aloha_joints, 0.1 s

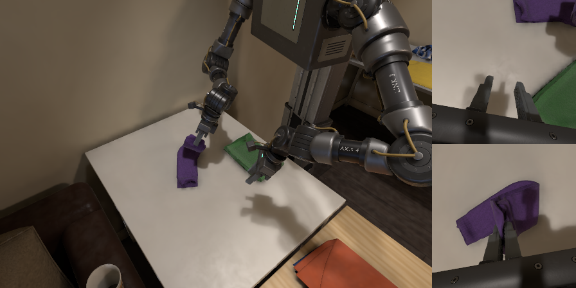R joints 26 7 -79 94 40 -93 75, 440 -17 903, 41 -9 -91, -57 -80 -18, 5. L joints 29 62 -75 127 -30 -46 76, 349 259 940, 36 -29 -89, -62 -78 0, 36. Torso joints 939. Base. Camera 702 740 1627, -31 -67 -68, -91 41 0
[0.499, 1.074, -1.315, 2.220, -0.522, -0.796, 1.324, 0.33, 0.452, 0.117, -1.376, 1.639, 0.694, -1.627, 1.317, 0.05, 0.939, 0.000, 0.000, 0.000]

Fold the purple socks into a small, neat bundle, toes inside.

[0.499, 1.074, -1.315, 2.219, -0.521, -0.795, 1.324, 0.33, 0.452, 0.052, -1.365, 1.485, 0.619, -1.473, 1.254, 0.00, 0.939, 0.000, 0.000, 0.000]
